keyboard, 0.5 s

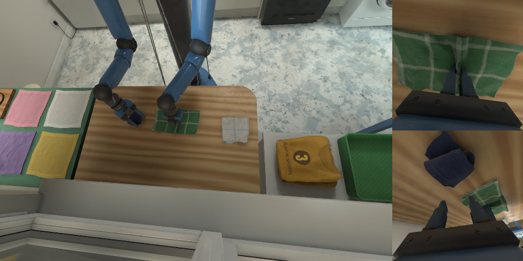R -400 818 344, 37 90 -24, 56 0 83, 51. L -207 876 348, 0 100 0, 99 0 -17, 14. Base. Camera 1028, -11 94 32, 99 12 0

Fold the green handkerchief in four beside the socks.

L> d1 x10
